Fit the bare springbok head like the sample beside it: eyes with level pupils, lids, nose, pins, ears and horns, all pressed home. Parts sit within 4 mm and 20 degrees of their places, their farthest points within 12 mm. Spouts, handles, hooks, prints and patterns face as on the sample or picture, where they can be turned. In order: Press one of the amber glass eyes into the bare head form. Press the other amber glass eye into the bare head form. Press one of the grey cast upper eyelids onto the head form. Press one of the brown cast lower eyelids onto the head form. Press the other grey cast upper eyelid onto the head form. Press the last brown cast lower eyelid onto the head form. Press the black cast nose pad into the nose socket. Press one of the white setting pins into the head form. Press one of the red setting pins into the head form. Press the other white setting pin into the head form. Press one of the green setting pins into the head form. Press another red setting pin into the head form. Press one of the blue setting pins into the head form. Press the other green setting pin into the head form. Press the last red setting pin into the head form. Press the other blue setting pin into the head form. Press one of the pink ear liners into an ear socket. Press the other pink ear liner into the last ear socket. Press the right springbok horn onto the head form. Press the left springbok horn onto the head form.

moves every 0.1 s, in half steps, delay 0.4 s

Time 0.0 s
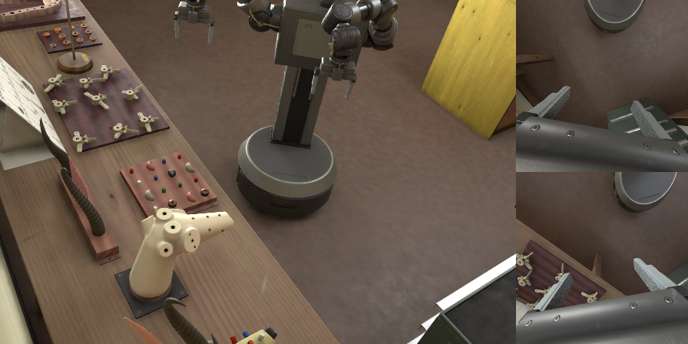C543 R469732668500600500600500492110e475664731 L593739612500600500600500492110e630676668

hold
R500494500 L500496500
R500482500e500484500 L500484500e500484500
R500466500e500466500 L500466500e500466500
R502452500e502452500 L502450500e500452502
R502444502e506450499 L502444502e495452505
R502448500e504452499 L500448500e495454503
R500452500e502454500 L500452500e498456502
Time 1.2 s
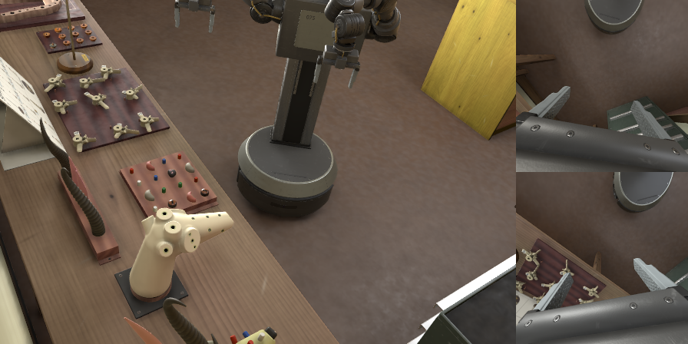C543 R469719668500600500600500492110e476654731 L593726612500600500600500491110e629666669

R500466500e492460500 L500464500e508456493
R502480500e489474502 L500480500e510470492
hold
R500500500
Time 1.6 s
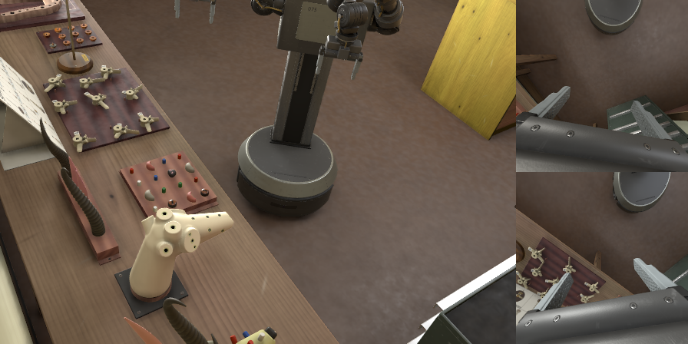C543 R469712668500600500600500492110e476645731 L593718612500600500600500491110e629657669

hold
hold
hold
B500500498
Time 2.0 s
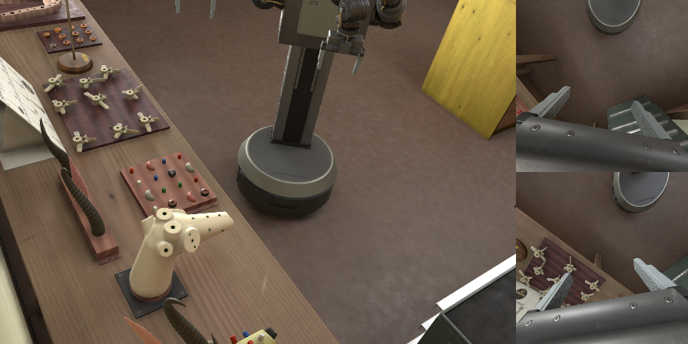C543 R469707668500600500600500492110e475639731 L593714612500600500600500491110e630651668

B502500486
B504500468
R496500501 L496500501 B506500452
B507500444
R495500505 B507500445
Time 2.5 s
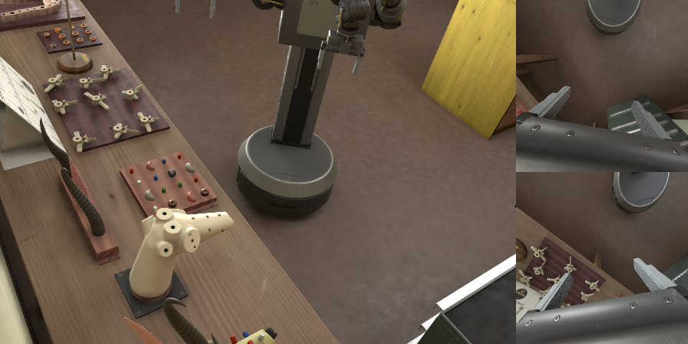C543 R469707668500600500600500491110e475639731 L593714612500600500600500491110e630651668

B505500454
B503500472
R507498497 B502500490
R508498493 L507500497 B506500500
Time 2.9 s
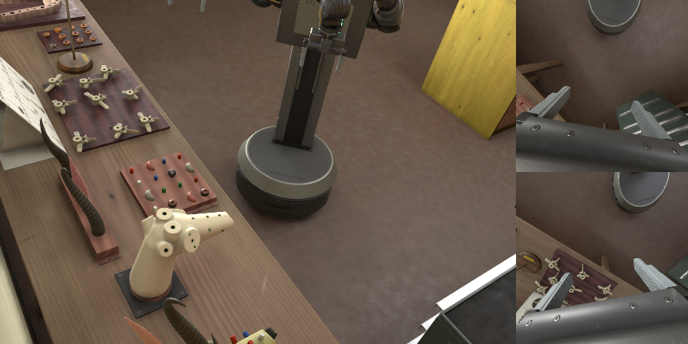C543 R461707680500600500598500481110e472639745 L578714612500600500598500481110e618651663

B514500502
B523500501
B530500500
B537500500
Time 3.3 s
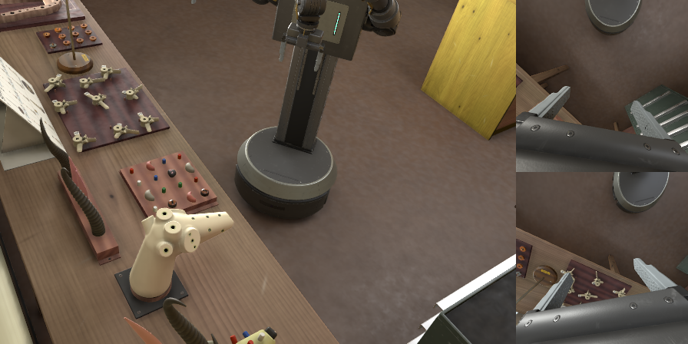C543 R452707696500600500595500470110e472639756 L561714614500600500595500470110e609651660

B545500499
R500500498 B550500499
B557500500
B561500500
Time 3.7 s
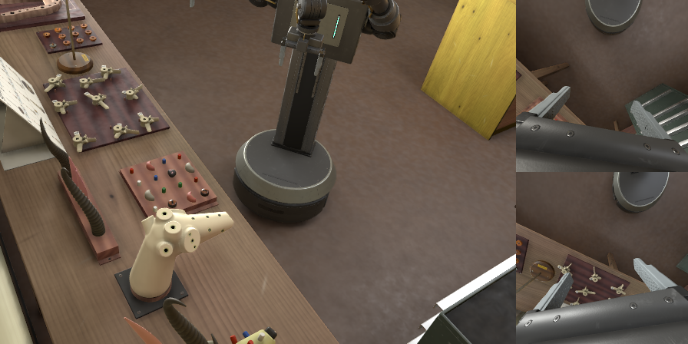C543 R450707686500600500595500470110e469639747 L560714605500600500595500470110e607651651

B565500500
B569500500
B571500501
B571500501
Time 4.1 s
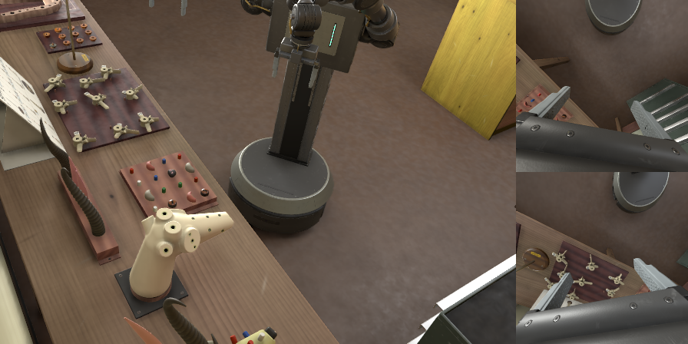C543 R445707670500600500595500470110e463639726 L554713589500600500595500470110e601651631

B572500500
B571500500
B570500500
B567500500
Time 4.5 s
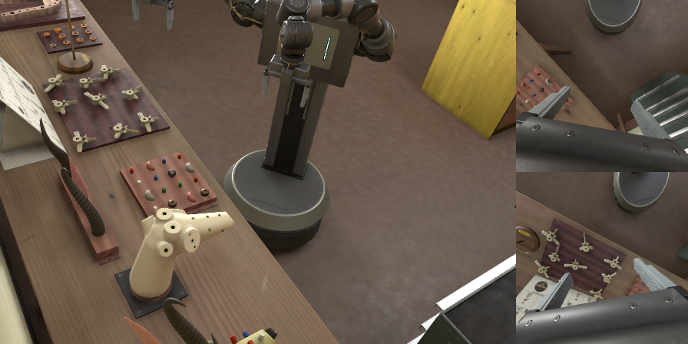C543 R435707638500600500595500470110e454639699 L544714557500600500595500470110e592651603

B563500500
B559500500
B553500500
B548500500
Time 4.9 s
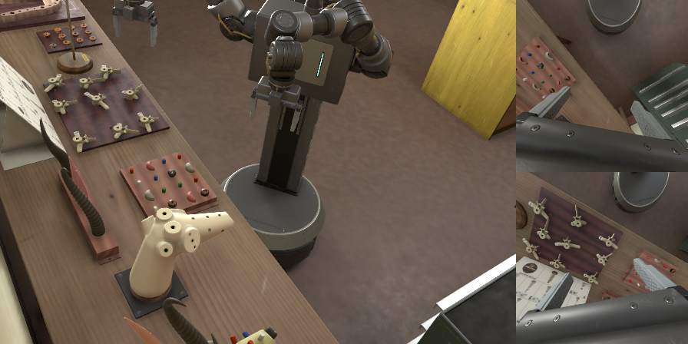C543 R426707609500600500596500470110e445639669 L535714528500600500595500470110e583651574

B541500501
B534500501
B527500500
B518500500
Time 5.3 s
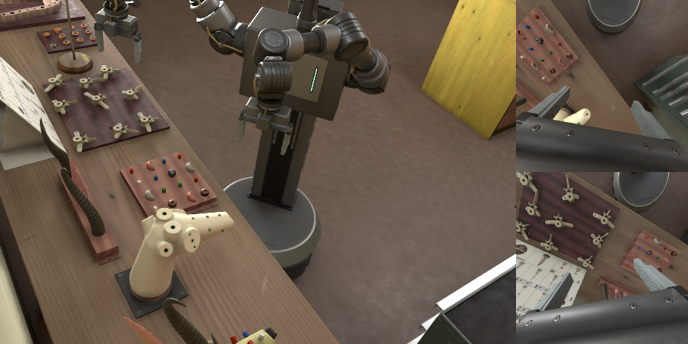C543 R419707586500600500596500470110e437639644 L528714506500600500595500470110e575651549

B510500500
L501496504 B504500497
B502500488
B503500474
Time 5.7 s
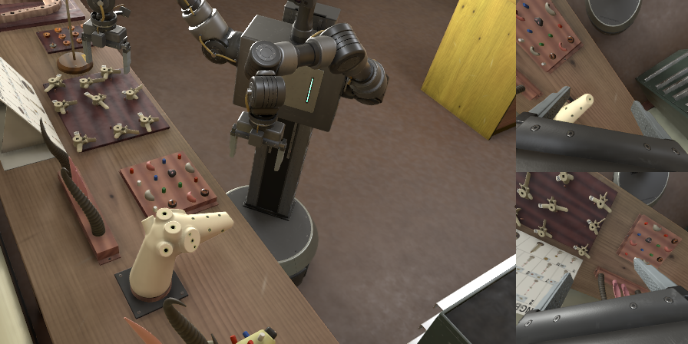C543 R414707569500600500596500470110e433639630 L523714488500600500596500470110e571651535

R498500502 L498500502 B505500459
R495502503 B506500446
L496500501 B508499436
L497498503 B509499430
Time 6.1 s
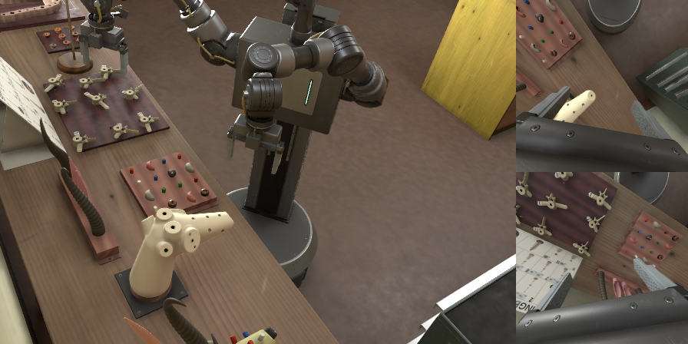C543 R412707569500600500595500469110e432639629 L521714486500600500595500469110e569651532

B509499426
B509499427
B508499431
B508499437
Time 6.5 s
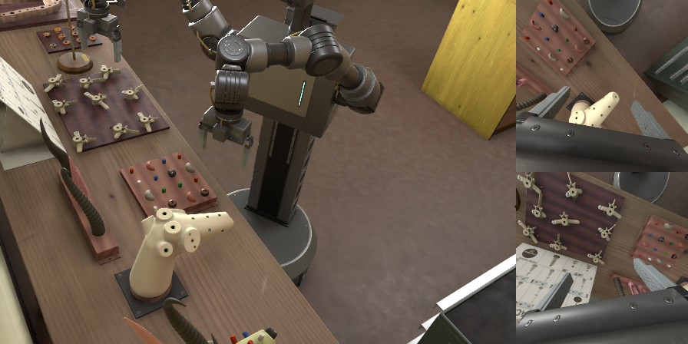C543 R404707589500600500589500455110e433639646 L499714491500600500589500455110e554651530

R502498500 B507499446
B505500458
B503500472
R503498497 L505500497 B502500485
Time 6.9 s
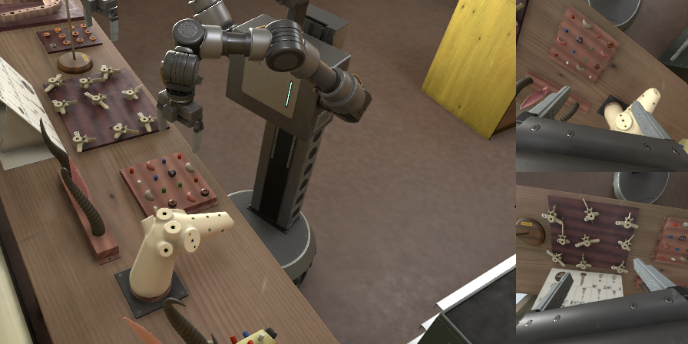C543 R399707621500600500578500437110e439639670 L470714505500600500578500437110e531651530

R501498494 L505500495
hold
hold
hold
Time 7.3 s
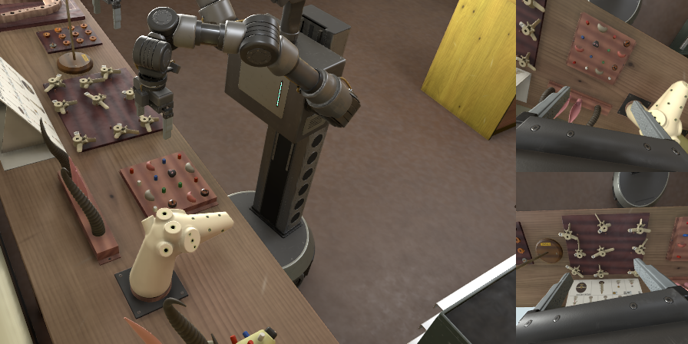C543 R399707640500600500569500427110e446639683 L454714516500600500569500427110e518651533

hold
hold
R500500502498500500500
R501502506492498498500
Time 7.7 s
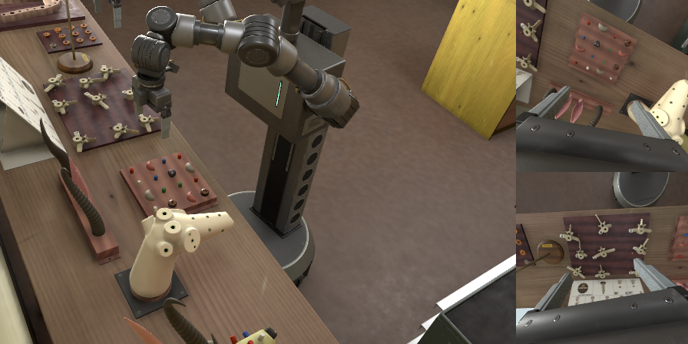C543 R399707640500600500568500427110e446639683 L454714516500600500568500427110e518651532

R501504513484498497500e505514540
R500508520477496495500e510522557
R501510523469494493500e511534572
R502514519462490494500e510550586
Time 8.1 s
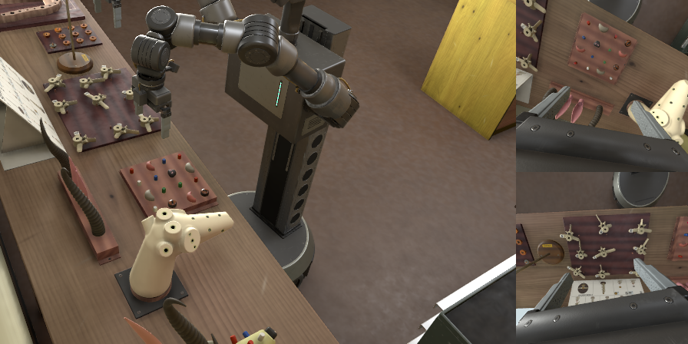C543 R399707641500600500568500427110e446639684 L454714516500600500568500427110e518651532

R505518513454488494500e508564594
R507522506448482493500e506578595
R509526496444478492500e501592590
R514526483442474495500e492604582
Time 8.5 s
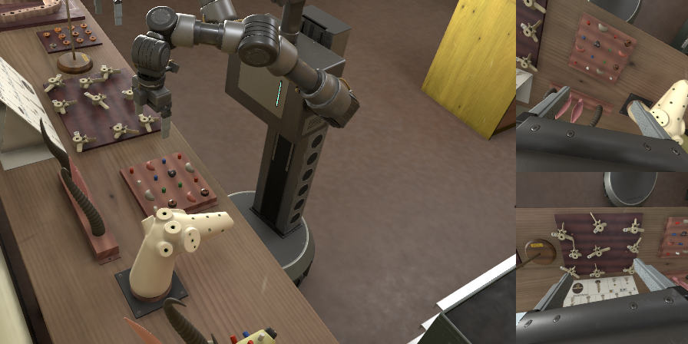C543 R399708644504599485570487430110e447644694 L454714516500600500568500427110e518651532

R518522467439470497500e486616573
R523514452439466499500e478620554
R527508441438462501500e469622536
R531500433440460503500e463616518
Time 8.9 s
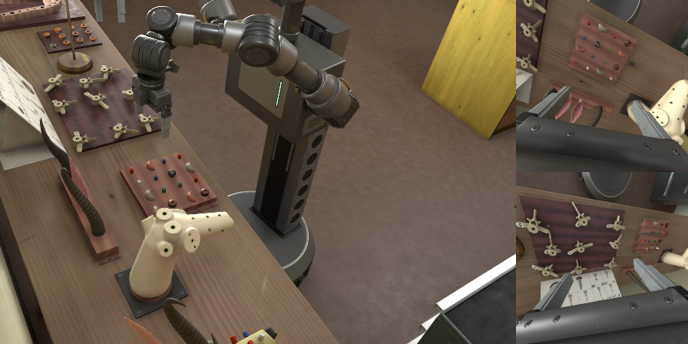C543 R400712645510590458575465444110e448658712 L454714516500600500568500427110e518651532

R534492430442460504500e459606501
R536486430448460505500e454594488
R539480433454462506500e454580477
R540476439457466507500e459570473
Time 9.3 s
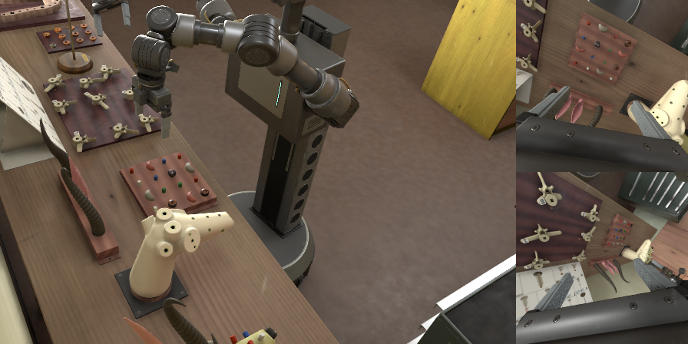C543 R405716637527562426583446485110e444682724 L454714516500600500568500427110e518651532

R536476449464470506500
R531478460472476506500
R523484470478482505500
R516488481487488503500
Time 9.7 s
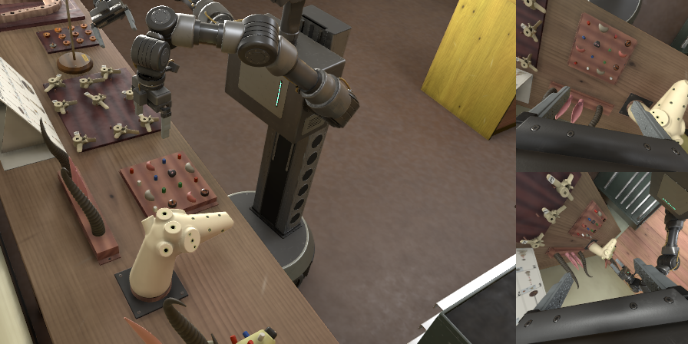C543 R412714623547534419583451528110e435701722 L454714516500600500568500427110e518651532

hold
hold
R500500500
hold
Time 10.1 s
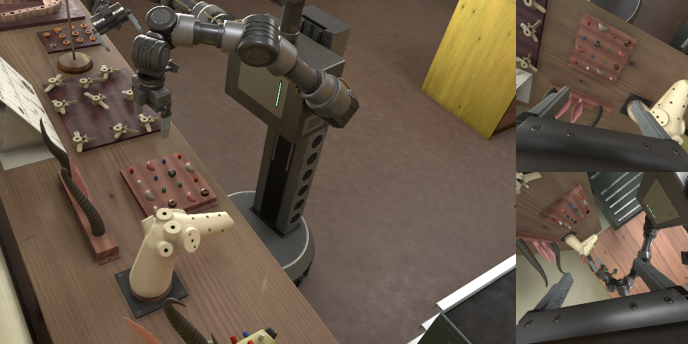C543 R418710615560520423578463551110e429709717 L454714516500600500568500427110e518651532

hold
L500502498
L506514493500508498500
L515540481499522496500
L524574466498540491500
L534608458500560490500
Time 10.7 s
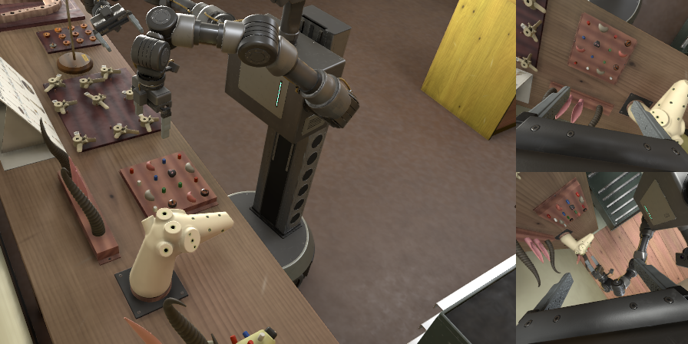C543 R419709614562519424577465554110e428710716 L454714516500600500568500427110e518651532

L541628462502576490500e512542406
L543636473503584495500e520552398
L544630485504586501500e524558399
L541616499507584506500e529558406
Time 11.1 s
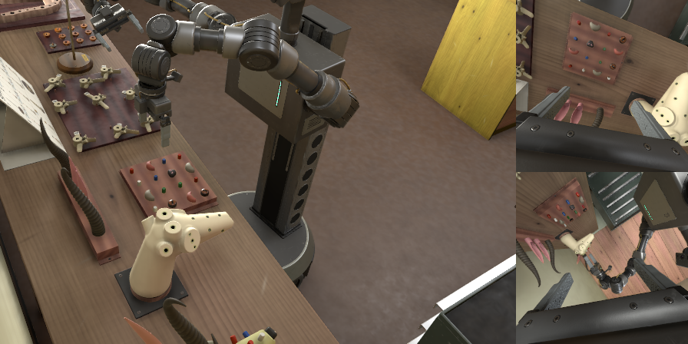C543 R419709614562519424577465554110e428710716 L456721513503600499557497418110e519653527

L533590509506570510500e529550423
L524564511504552509500e522538446
L514538509503532507500e516526465
L505514505
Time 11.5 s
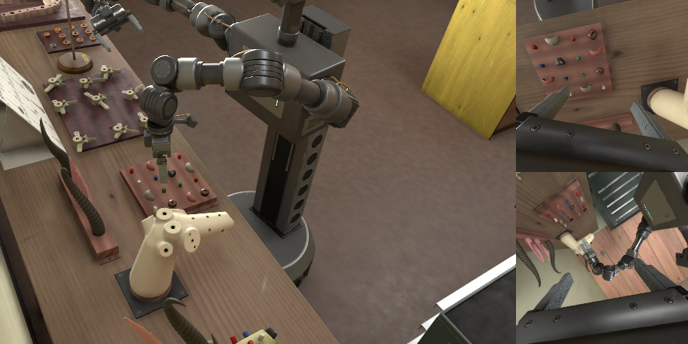C543 R419709614562519424577464553110e428710716 L464747507506600498506498400110e522662508

hold
L500500500500500500500
hold
hold
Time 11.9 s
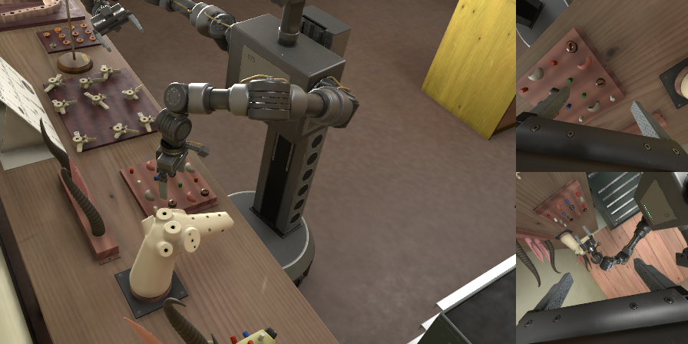C543 R419709614562519424577464553110e428710716 L469761508501600500469500405110e527670496

L502506500500492500460
L502516502500484500460
L502542502500476500460
L500564502500470500460
L502572500500472500460
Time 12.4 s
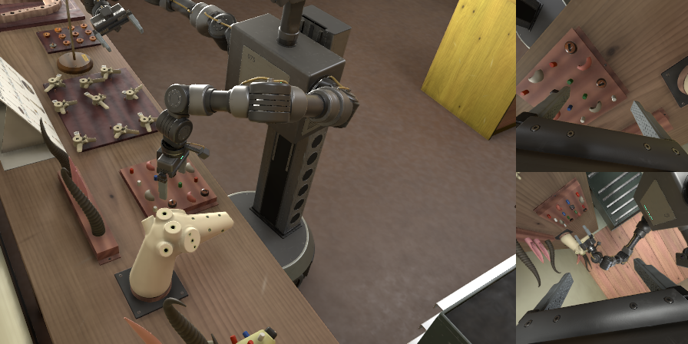C543 R419709614562519424577464554110e428710716 L469762509500600500466500406110e527671495

L500560500500478500460
L500536500500488500471
L500516502500494500500
L502506502
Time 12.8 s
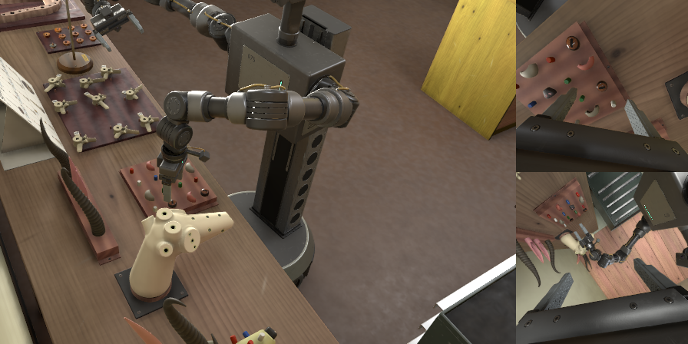C543 R419709614562519424577464554110e428710716 L470769509500600500480500402080e526677494

hold
hold
hold
L500506498
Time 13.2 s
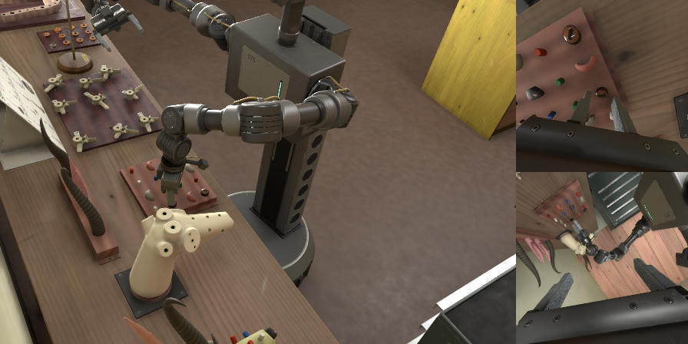C543 R419709614562519424577464553110e428710716 L470778509500600500491500400036e524683492

L500516500
L500524500500498500500
L500526500
L500520500e498508500
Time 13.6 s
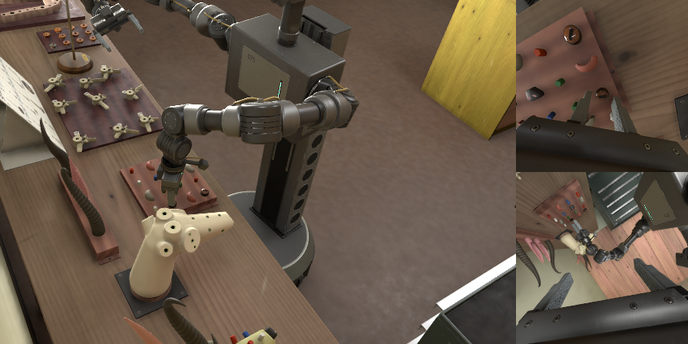C543 R419709614562519424577464554110e428710716 L470778509500600500491500400036e524683492

L500512500e500502500
Le500500500
hold
hold
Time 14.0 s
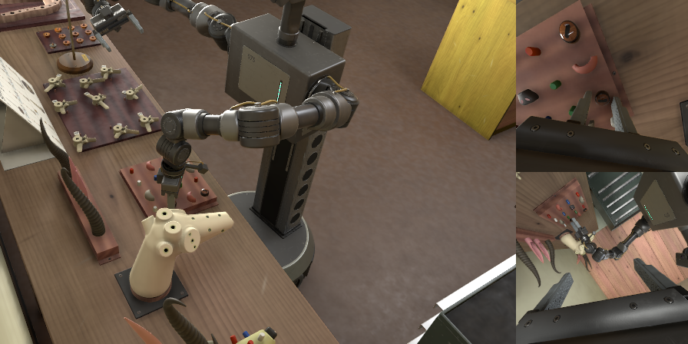C543 R419709614562519424577464554110e428710716 L470782509500600500492500400036e523686492

L502500498500500500463
hold
hold
hold
L500498500
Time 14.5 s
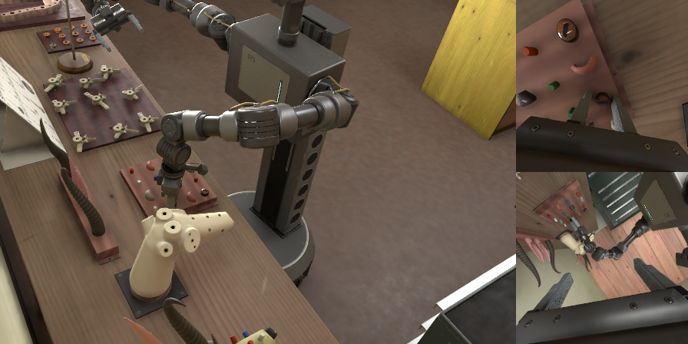C543 R419709614562519424577464554110e428710716 L470783509500600500492500400036e522687492

L500488500
L500476500
L502460500502502502500
L504446499505506507500
